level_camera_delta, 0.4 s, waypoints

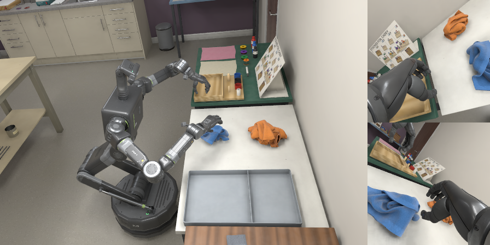R 28 1169 1439, 33 84 42, 52 -54 66, 44, tips 15 19 124, 21 77 125, 4 79 125, -12 77 122, -27 79 109. L -25 1103 1726, 0 100 0, -100 0 -1, 48, tips 15 -16 124, 21 -79 125, 4 -79 125, -12 -77 122, -27 -78 109. Base. Camera 1305, -8 61 79, 99 13 0

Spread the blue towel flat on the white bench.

R500514506507499494487t500500500i501497500m500496500r500498500l500498500 L487522467500489500473t502477496i500514499m500508499r500503500l500503500 B500500500
